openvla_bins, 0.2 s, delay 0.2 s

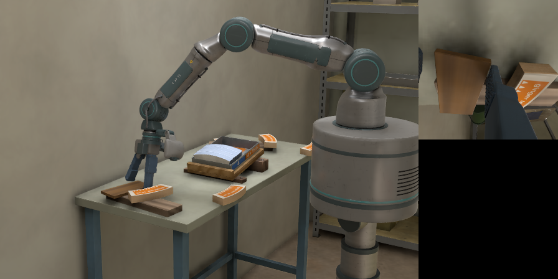R -206 150 2079, -9 100 -4, 70 4 -71, 85. Camera 704, 1 -97 -25

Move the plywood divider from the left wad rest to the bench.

129 128 128 128 128 128 128
